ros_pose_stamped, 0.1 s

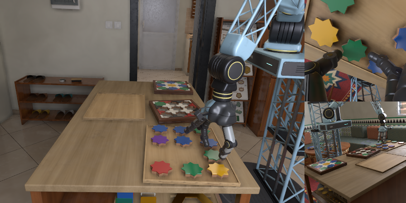R 461 469 50, 0 0 -100, 46 -89 0, 58, tips 0 -42 176, 30 123 159, 0 40 178, -30 125 157. Base. Camera 680 1173 466, 0 -94 -34, -100 -2 4
pose: {position: {x: 0.4611, y: 0.4691, z: 0.0499}, orientation: {x: 0.971, y: 0.239, z: -0.002, w: 0.001}}
gripper: {position: 0.0584}
thumb: {thumb_x: 0.0000, thumb_y: -0.0419, thumb_z: 0.1760}
index: {index_x: 0.0303, index_y: 0.1227, index_z: 0.1589}
middle: {middle_x: 0.0000, middle_y: 0.0398, middle_z: 0.1784}
ring: {ring_x: -0.0303, ring_y: 0.1247, ring_z: 0.1569}
base: {forward: 0.0000, left: 0.0000, turn_left: 0.000}

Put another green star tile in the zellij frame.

pose: {position: {x: 0.4612, y: 0.4694, z: 0.0458}, orientation: {x: 0.971, y: 0.239, z: -0.001, w: 0.001}}
gripper: {position: 0.0528}
thumb: {thumb_x: 0.0000, thumb_y: -0.0379, thumb_z: 0.1760}
index: {index_x: 0.0303, index_y: 0.1255, index_z: 0.1563}
middle: {middle_x: 0.0000, middle_y: 0.0358, middle_z: 0.1784}
ring: {ring_x: -0.0303, ring_y: 0.1244, ring_z: 0.1572}
